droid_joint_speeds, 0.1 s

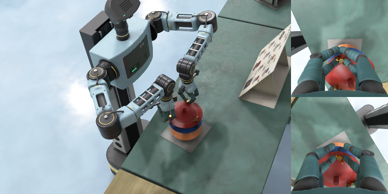R joints 91 47 -89 127 -87 94 114, 357 -133 970, -3 -5 -100, -83 55 0, 19, tips 19 -18 131, 19 18 131, -19 18 131, -19 -17 131. L joints 97 22 -95 108 -85 88 80, 390 22 967, 1 5 -100, 100 -9 0, 0, tips 18 6 130, 19 -7 130, -19 -9 131, -19 18 132. Torso joints 691. Base. Camera 1009 -953 2292, -46 49 -74, 81 57 -13

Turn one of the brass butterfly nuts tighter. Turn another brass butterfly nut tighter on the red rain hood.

[-0.01, 0.02, -0.01, 0.01, -0.01, -0.01, -0.01, 0.85, 0.000, 0.031, 0.000, 0.000, -0.033, 0.000, 0.000, -0.033, 0.001, 0.000, 0.028, -0.002, 0.00, 0.00, 0.00, 0.00, 0.00, 0.00, 0.00, 1.00, 0.000, 0.000, 0.000, 0.000, 0.000, 0.000, 0.000, 0.000, 0.000, 0.000, 0.000, 0.000, 0.000, 0.000, 0.000, 0.00]
